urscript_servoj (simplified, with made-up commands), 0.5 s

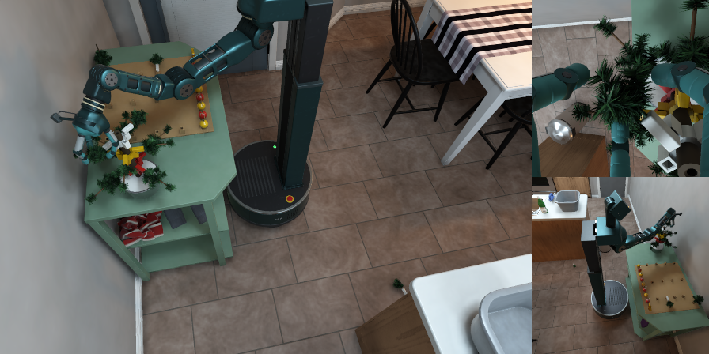R joints -28 75 58 21 -76 158, 665 371 1143, 24 24 -94, -54 -77 -34, 62, tips 0 -39 153, 34 20 152, -34 19 152. Torso joints 610. Base. Camera 302 1114 2048, -13 -52 -85, -98 21 2
servoj([-0.4876, 1.3017, 1.0042, 0.3732, -1.3204, 2.7578])
rq_move(148)
set_thumb([0.000, -0.039, 0.153])
set_index([0.034, 0.020, 0.152])
set_middle([-0.034, 0.019, 0.152])
set_torso([0.610])
set_base([0.000, 0.000, 0.0000])

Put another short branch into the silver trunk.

servoj([-0.4811, 1.3434, 1.0474, 0.3718, -1.4005, 2.7852])
rq_move(147)
set_thumb([0.000, -0.040, 0.153])
set_index([0.035, 0.020, 0.152])
set_middle([-0.034, 0.020, 0.153])
set_base([0.000, 0.000, -0.0002])
